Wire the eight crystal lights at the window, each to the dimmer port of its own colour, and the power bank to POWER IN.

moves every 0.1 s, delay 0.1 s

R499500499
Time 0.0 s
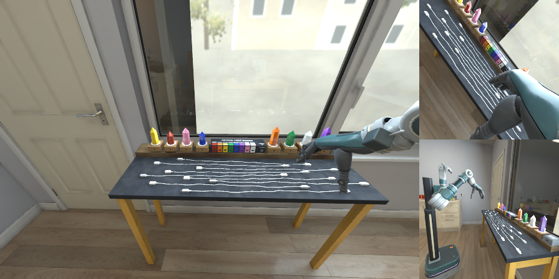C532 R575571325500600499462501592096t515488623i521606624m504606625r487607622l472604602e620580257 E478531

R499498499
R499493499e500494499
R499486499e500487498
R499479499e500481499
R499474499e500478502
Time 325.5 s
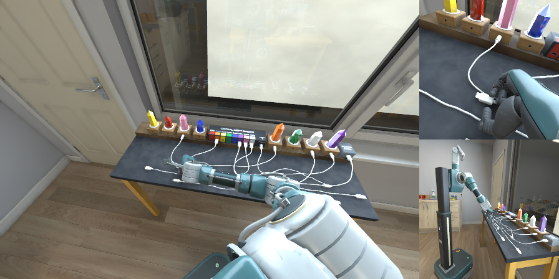C549 R464672352456590506516501599011t518528607i517565608m507544575r490540566l478539559e560623299 E465548

R499505495
R500499500i500501500
hold
hold
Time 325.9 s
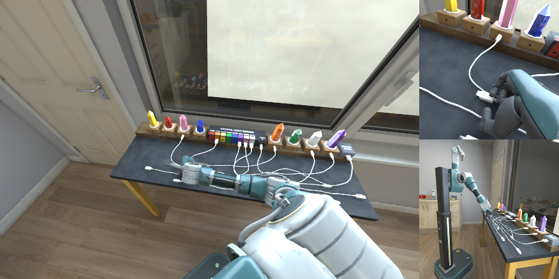C549 R464672352456590506516501599012t518528607i518566608m507544575r490540566l478539559e560623299 E465548

hold
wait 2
R500500498
R500501497
R499502496
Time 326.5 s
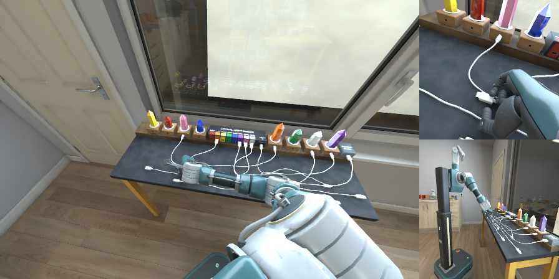C549 R464672352456590506516501599012t518528607i518567607m507544575r490540566l478539559e560623299 E465548

R499504496i500499500
R499505497
R500500499500500500500
R500499498i499500502
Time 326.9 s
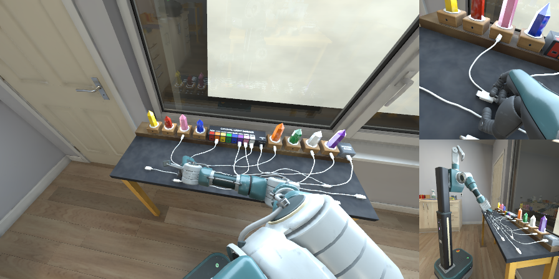C549 R463672352456590507516501599012t518528607i518565606m507544575r490540566l478539559e560623299 E465548

hold
hold
Ri500501501
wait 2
R500497499
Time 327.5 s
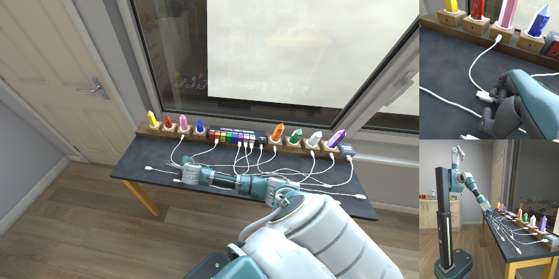C549 R464672352456590506516501599012t518528607i518566608m507544575r490540566l478539559e560623299 E465548

R500492499
R499489499
R499488499i500500499
R500492499
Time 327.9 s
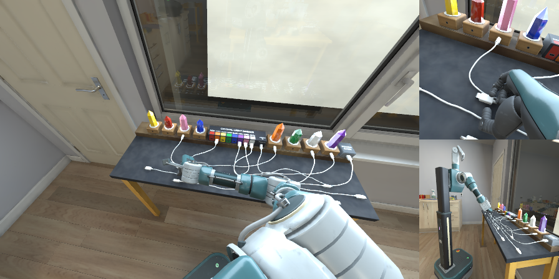C549 R463668351456590506516501599012t518528607i518566608m507544575r490540566l478539559e561623299 E465548

R500496499
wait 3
R500500499
R500501501500500499500
R501503502
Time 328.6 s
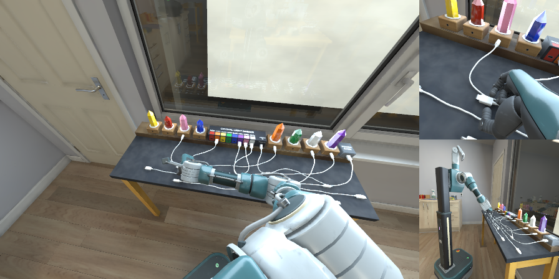C549 R464668352456590506516501599012t518528607i518566608m507544575r490540566l478539559e561623300 E465548

R501504503
R501504503
R501504503
R500504502
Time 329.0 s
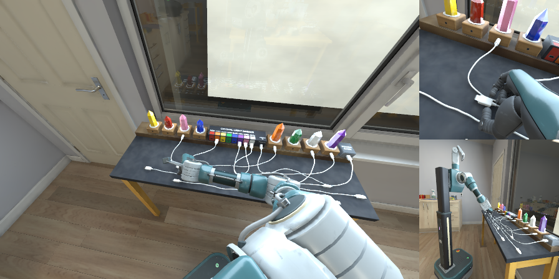C549 R464670353457590506516501599012t518528607i518566608m507544575r490540566l478539559e560622300 E465548

R500505500
R500505499
R500504496
R499502494
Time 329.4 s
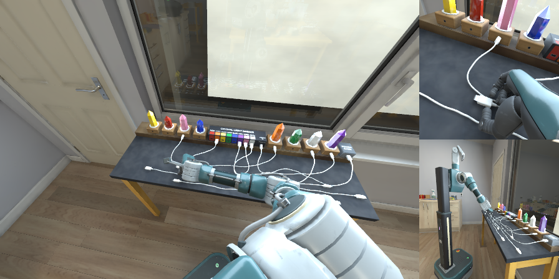C549 R464672354457590506516501599012t518528607i518566608m507544575r490540566l478539559e560623299 E465548

R498500493
R498501493499500500500
R499503495
R500499499500500500500
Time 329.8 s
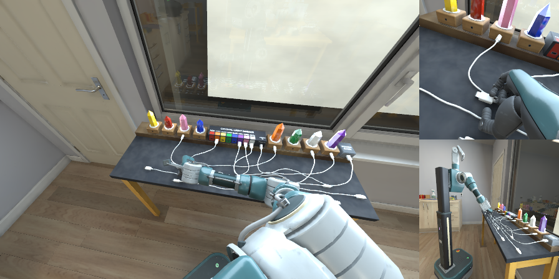C549 R464672352457590506516502599012t518528607i518566607m507544575r490540566l478539559e560624298 E465548

R500499499
hold
hold
hold
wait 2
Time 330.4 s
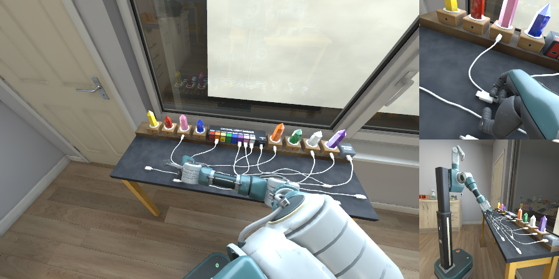C549 R464672352457590506516502599012t518528607i518566607m507544575r490540566l478539559e560624298 E465548

R500501497
R499503496
R499506496500499500500
R500508497
R500499499500500500500i499500502
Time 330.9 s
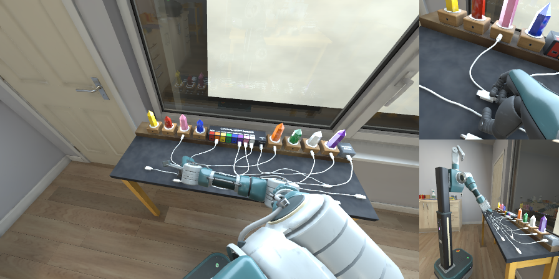C549 R463673352456590506516501599012t518528607i518565606m507544575r490540566l478539559e560624298 E465548

hold
Ri499501503
hold
R500501498
hold
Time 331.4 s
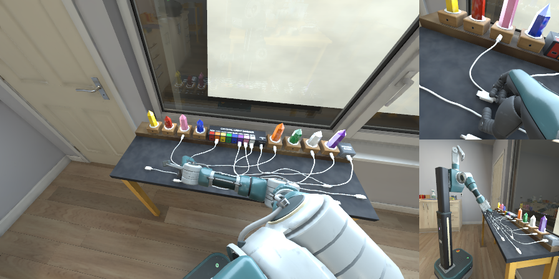C549 R463672351456590506516501599012t518528607i517565608m507544575r490540566l478539559e560624298 E465548

R500501498499500499500
R500497498
R500492498i499501500
R500489499
R500489499i500500499
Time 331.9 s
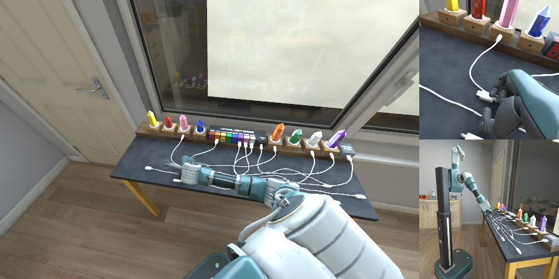C549 R464670351457590505516502599012t518528607i517566609m507544575r490540566l478539559e560623298 E465548

R500493499
hold
hold
hold
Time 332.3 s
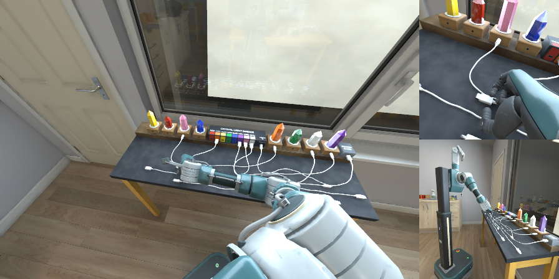C549 R464668351457590505516502599012t518528607i517566608m507544575r490540566l478539559e560623299 E465548

R500500500t500502499i500498499m500500499
R500501501502499501500t500505498i501495498m500500498r500501498l501501499
R500503503t500502499i500498499m500500499r500501500l501500500
R501503504t500505498i501495498m500500498r500500498l500500499
R500503505t500498501i500502501m500500501r500500501l500500501
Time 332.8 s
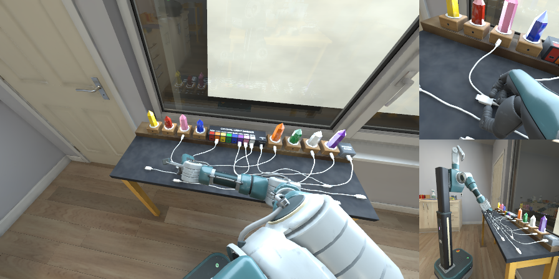C549 R464669353456590506515500599005t518533605i518562606m507544573r490540565l479539559e561623299 E465548

R500503504
R500503503r500500501
R500504502
R500505501
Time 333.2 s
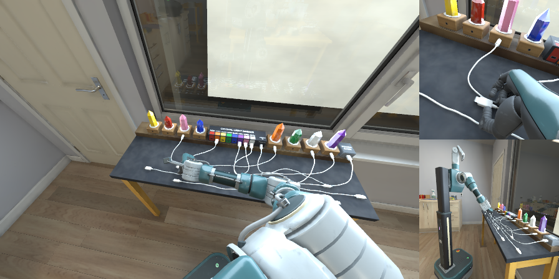C549 R464671354456590506515500599010t518530606i518565608m507544574r490540566l479539560e560623299 E465548

R500506500
R500505499
R500504498
R500502497
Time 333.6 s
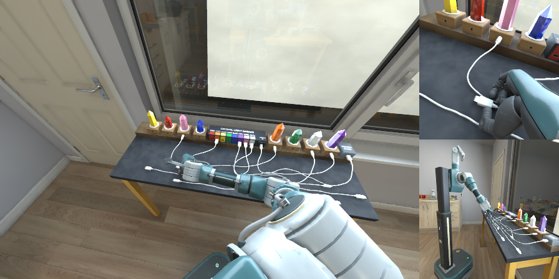C549 R464673354456590506515501599010t518529606i518565608m507544574r490540566l479539560e560624298 E465548

R499501496
R499500494
R499499493
R499499493
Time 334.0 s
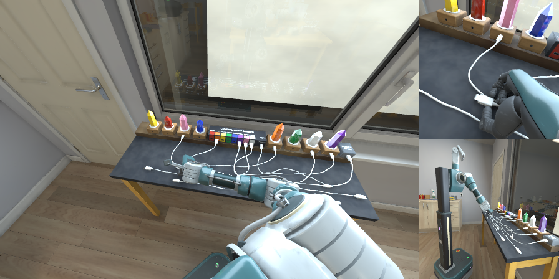C549 R464673353456590506515500599010t518529606i518565608m507544574r490540566l479539560e560624297 E465548

R499500494
R499500494
R499501495
R500503496e501499501
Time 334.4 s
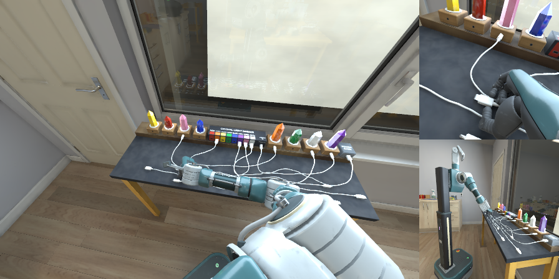C549 R463673351456590506515500599010t518529606i518565608m507544574r490540566l479539560e560625297 E465548

R500505498
R500505499
R500504499
R500499499
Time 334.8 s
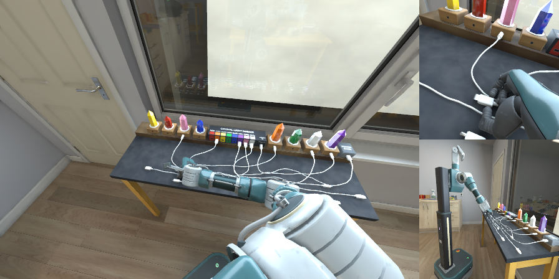C549 R463675351456589507515500599010t518529606i518564607m507544574r490540566l479539560e560625297 E465548

Ri499500501
hold
hold
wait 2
R500498498500498498500
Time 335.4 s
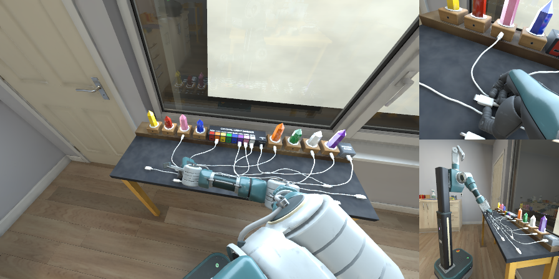C549 R463674351456590507515500599010t518529606i518564608m507544574r490540566l479539560e560624297 E465548

R499495499500497495500
R494493500499498491500i500501500
R489492502499499489500
R484494504498500488500
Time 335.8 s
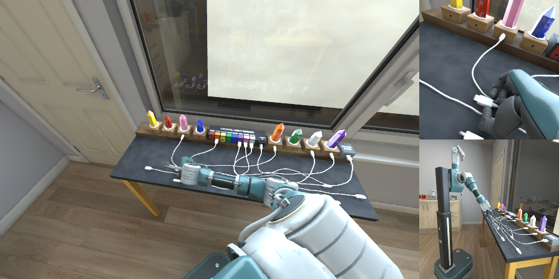C549 R462673351464593504513500599010t518529606i517565608m507544574r490540566l479539560e555624300 E465548

R482497505498500489500i500499500
R481499505499500492500i500499500
R482501505
R486503504
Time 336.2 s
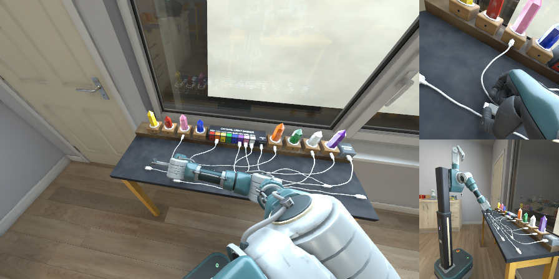C549 R455672353476597502512501599010t518529606i518564608m507544574r490540566l479539560e544625303 E465548

R490504502
hold
hold
R500499500
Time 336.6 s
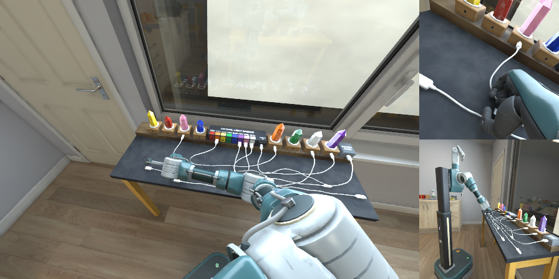C549 R453673354476597502512501599010t518529606i518564608m507544574r490540566l479539560e542625303 E465548

hold
hold
hold
R500500499
R500502499499500500500
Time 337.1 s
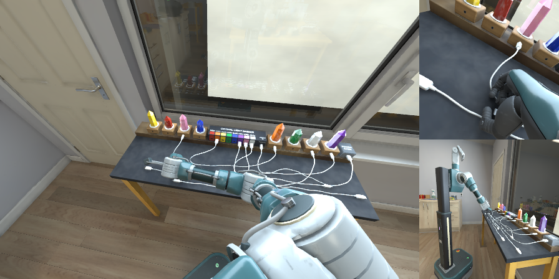C549 R453673354476597502512501599010t518529606i518564608m507544574r490540566l479539560e542625303 E465548

R500504499
R500505499
R500505498
R500504498
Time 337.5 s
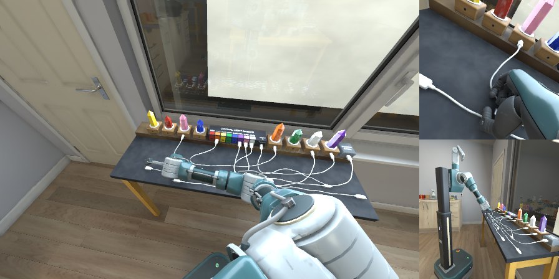C549 R453675354476597501512502599010t518529606i518564608m507544574r490540566l479539560e541625303 E465548

R500499499
hold
hold
hold
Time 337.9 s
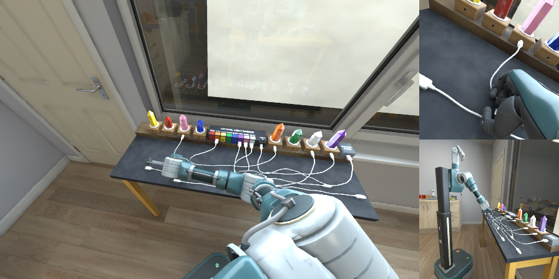C549 R453675354476597501512502599010t518529606i518564608m507544574r490540566l479539560e541625303 E465548

Ri500501500
hold
R500500497501500500500
R500500494502500501500
R501500492503500501500
R503501492502500500500
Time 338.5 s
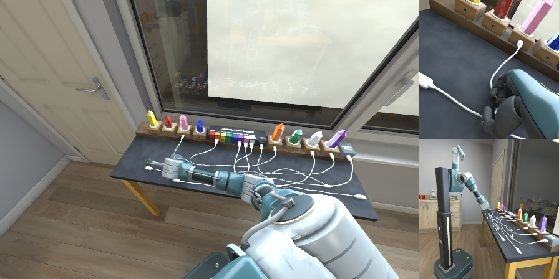C549 R453675353475597503512500599010t518529606i518565608m507544574r490540566l479539560e542626302 E465548

R505501493
R507500494
R508500495
R510500496i500499501
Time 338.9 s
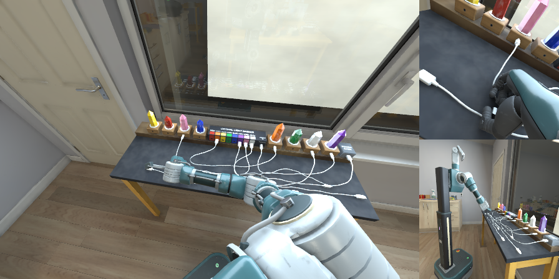C549 R456675351476597504512499599010t518530606i518565608m507544574r490540566l479539560e545626301 E465548

R511500496500500501500t499500501
R511500497500500503500
R510501497500500505500
R510501498501500507500t499499500i500499499
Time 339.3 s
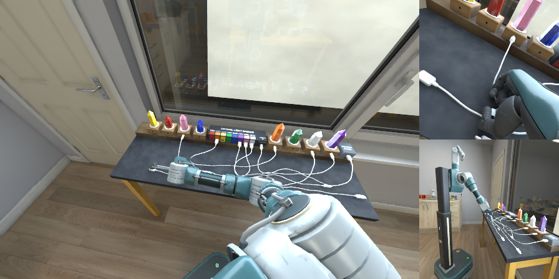C549 R459675351473596504512499599010t518530607i518565609m507544574r490540566l479539560e550626300 E465548

R511501498501500509500
R510502497501500510500
R509501497501500509500
R506501497501500507500t498500500
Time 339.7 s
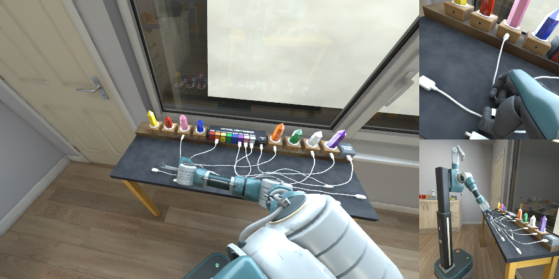C549 R462675350462592506513499599010t518529606i518565608m507544574r490540566l479539560e558625297 E465548

R504501498501500505500
hold
Ri499498500
hold
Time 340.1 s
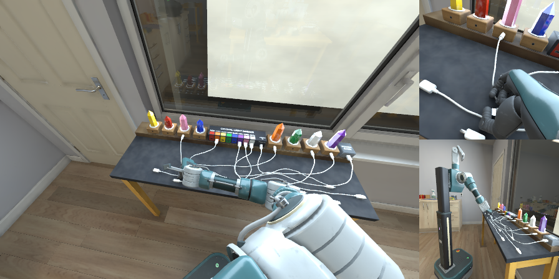C549 R463675350457590507513499599010t517529606i518565608m507544574r490540566l479539560e560625296 E465548

hold
R499500498t499498500i499501499
R498497498499499500500
R500492497t499498500
R505487497t499498500e509493505
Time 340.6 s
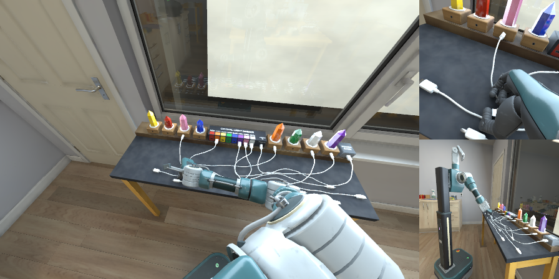C549 R463673350457590505512500599012t516528606i517565607m507544574r490540566l479539560e561625296 E465548

R513486494t501500500i500501500e517491503
R519488491e522490500
R523492490e525489497
R523495491
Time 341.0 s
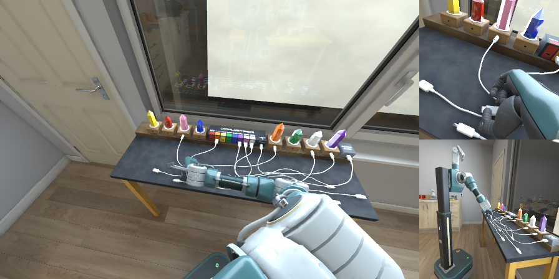C549 R470669347457590506512500599012t517528606i517566607m507544574r490540566l479539560e568621297 E465548

R514498494
R505499497
hold
hold
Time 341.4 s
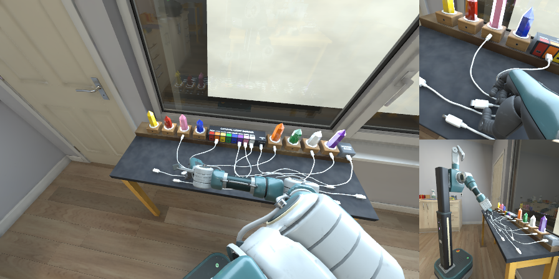C549 R474669346456590505512500599012t517528606i517566607m507544574r490540566l479539560e572619296 E465548

hold
hold
R498500498499501500500
R496500496
R494500495499502500500
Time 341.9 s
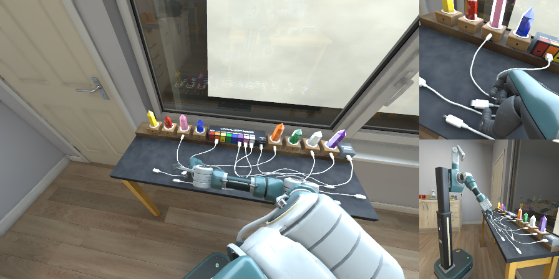C549 R473669346456590505513501599012t517528606i517566607m507544574r490540566l479539560e571620296 E465548

R495500495499502499500
R495500495499502499500
R495501495499501499500
R495501495499501499500
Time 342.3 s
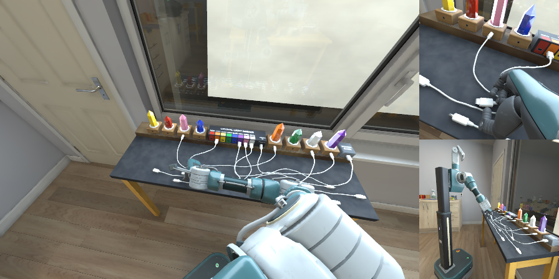C549 R471669344458590505515502599012t517528606i517566607m507544574r490540566l479539560e569622295 E465548

R495500495499502499500
R495501495
R495502495499502499500
R497503496
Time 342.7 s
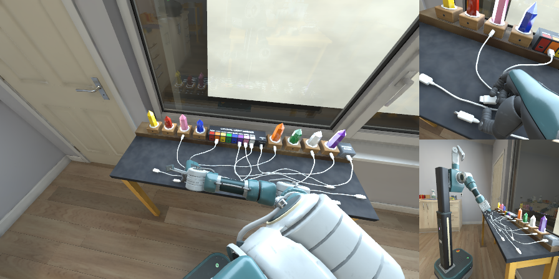C549 R470670343459591504517503598012t517528606i517566607m507544574r490540566l479539560e566623294 E465548

R497504497
R499506498
R500506498
R500506498
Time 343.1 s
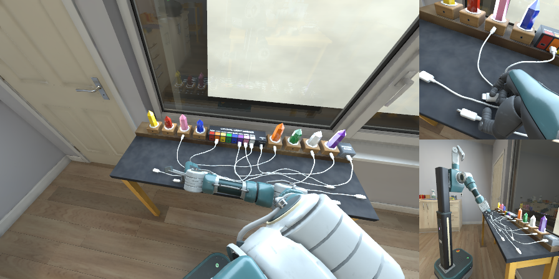C549 R469672342459591504518504598012t517528606i518566607m507544574r490540566l479539560e565624294 E465548

R500505499
R500499499
hold
Ri499501502
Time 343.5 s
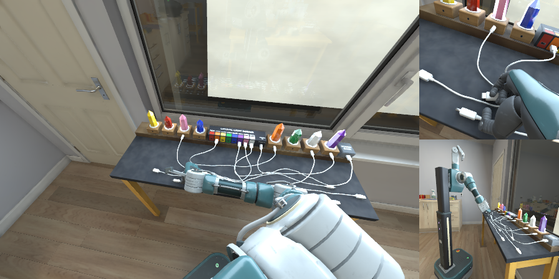C549 R469672342459591504518504598012t517528606i518566607m507544574r490540566l479539560e565624293 E465548

Ri500500501
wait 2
R496501501499501500500
R492501504498501500500
R489500506497501500500
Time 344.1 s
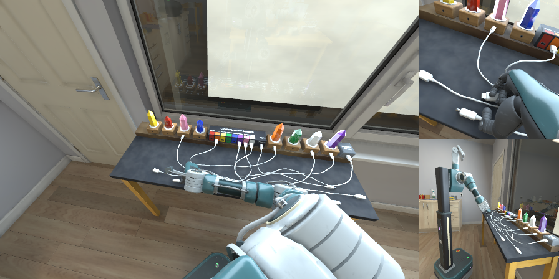C549 R468672343459591504519504598012t517528606i518565607m507544574r490540566l479539560e563625294 E465548

R488500506497502500500
R488500506497502501500i499501501
R487500505497501501500
R488499505498501501500i500501500
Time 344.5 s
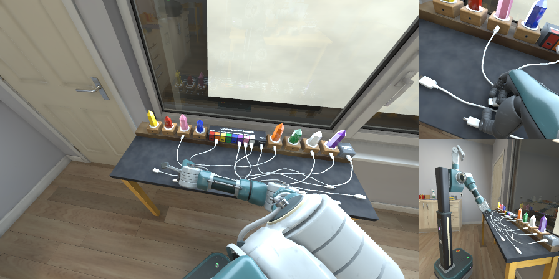C549 R464672345459591500521509597012t517528606i517566608m507544574r490540566l479539560e558626295 E465548

R487498504499501500500i500500499
R487499503
R487499503
R489500502
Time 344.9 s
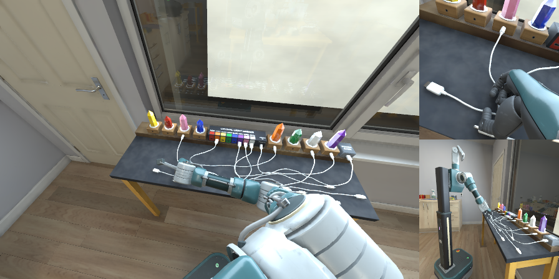C549 R458672347458591499522511597012t517528606i517566607m507544574r490540566l479539560e552627297 E465548

R490499502
R494499501
hold
R501496499501500500500
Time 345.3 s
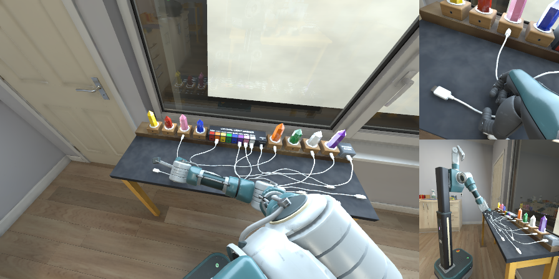C549 R456672348458591499522511597012t517528606i517566607m507544574r490540566l479539560e550628297 E465548

R504492501502500500500
R509491504504500501500e511495504
R513494507506500501500
R514498507507500501500
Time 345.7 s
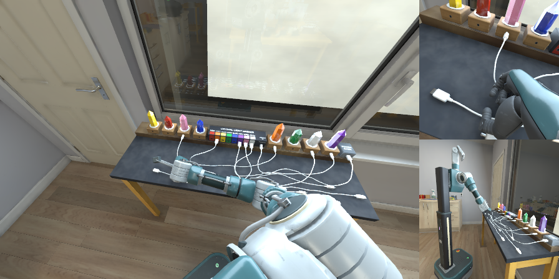C549 R459669350458591504522506597012t517528606i517566607m507544574r490540566l479539560e554626298 E465548

R511499505506500501500
R506499502504500500500
R502499500
hold
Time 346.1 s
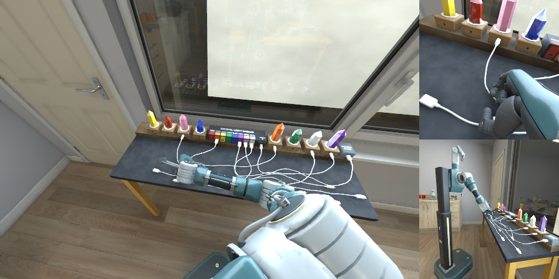C549 R462669352457590509522500598012t517528606i517566607m507544574r490540566l479539560e556626297 E465548

hold
R509500495500496500500
R519500492500492500500
R528500489501490500500
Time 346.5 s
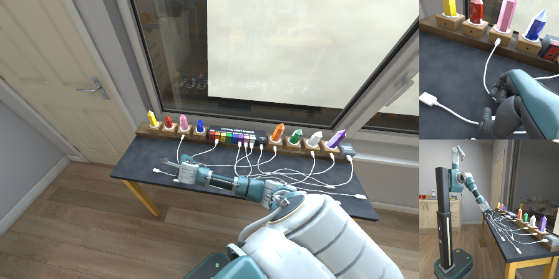C549 R465669351457590507517500599012t517528606i517566607m507544574r490540566l479539560e562624297 E465548

R528500488500490500500
R524500489500490500500
R518500492500491500500
R510500495500494500500
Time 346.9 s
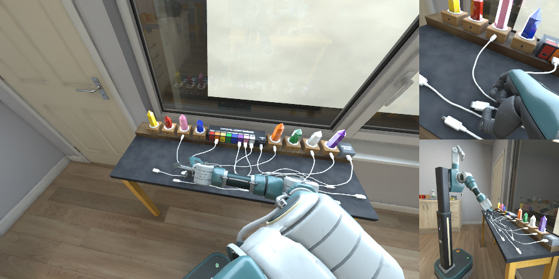C549 R475670347456590501502500600012t517528606i517566607m507544574r490540566l479539560e574617297 E465548

hold
hold
hold
hold
R497501500500496500500
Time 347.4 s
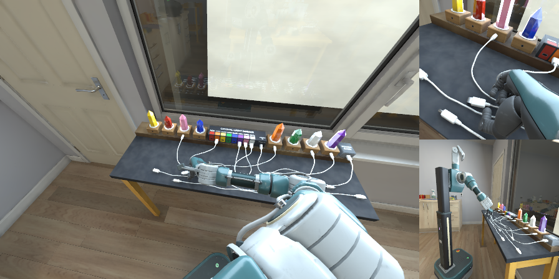C549 R475669347456590500501500600012t517528606i517566607m507544574r490540566l479539560e576616297 E465548

R493503500500492500500e500493509
R491505501500490500500
R492506500500491500500
R495507500501494501500
